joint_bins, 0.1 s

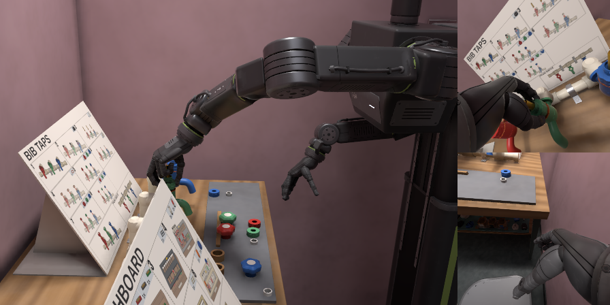R joints -54 3 10 136 24 -55 31, 207 -199 -25, -3 54 -84, 84 -44 -31, 81, tips 13 -10 103, 18 89 104, 3 90 105, -11 90 102, -24 88 86. L joints 95 15 -119 86 56 -60 95, 599 39 125, -1 1 -100, -99 -13 0, 28, tips 12 -18 104, 21 -58 105, 6 -59 104, -8 -33 51, -18 -33 46. Torso joints 758. Camera 573 1100 570, -11 -94 -33, -99 10 3

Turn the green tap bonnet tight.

128 128 128 129 128 127 128 255 128 128 128 128 128 128 128 128 128 128 128 128 128 128 128 132 131 121 124 150 154 83 39 128 127 128 128 128 128 127 129 127 128 128 128 128 128 128 127
